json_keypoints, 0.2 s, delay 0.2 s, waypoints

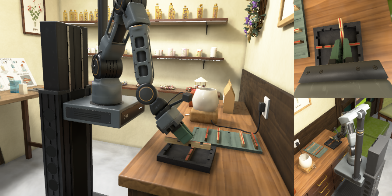R 468 -203 899, 74 -1 -67, -2 -100 -1, 7. Base. Camera 558 -862 1156, -32 93 -20, 94 34 3
{"arm": {"points": [379.7, -201.9, 979.8, 468.6, -189.9, 899.0, 468.0, -216.5, 898.8]}, "base": [0.0, 0.0, 0.000]}

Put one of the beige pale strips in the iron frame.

{"arm": {"points": [379.6, -205.9, 964.4, 468.7, -201.9, 883.5, 467.2, -221.9, 883.4]}, "base": [0.3, 0.0, 0.000]}
